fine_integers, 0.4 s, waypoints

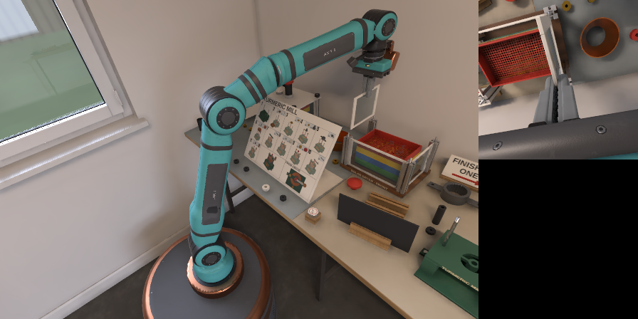R 768 -134 301, 0 0 -100, -8 100 0, 3. Base. Camera -32 -697 754, 33 73 -60, 85 -51 -15
76849,-13370,30142,1247,-31367,-18,304,0,0,0

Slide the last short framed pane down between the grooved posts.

77163,-13083,20128,1201,-31380,-50,343,-7,-22,1
